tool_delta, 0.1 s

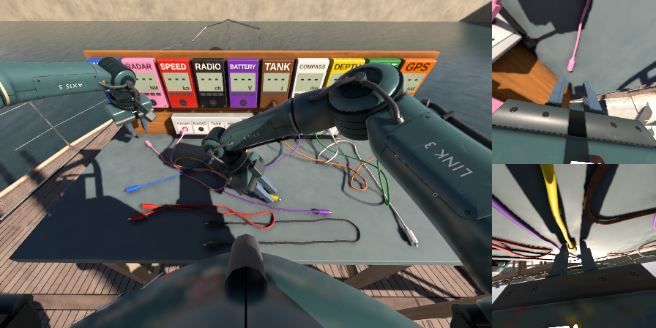R 69 424 291, 67 71 -24, 33 1 94, 22. L -365 355 507, -26 93 25, -69 0 -72, 31. Base. Head 0 46. Camera 440, 0 72 70, 100 0 0

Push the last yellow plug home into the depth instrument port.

R501499500500500500478 L500500500 B500500500
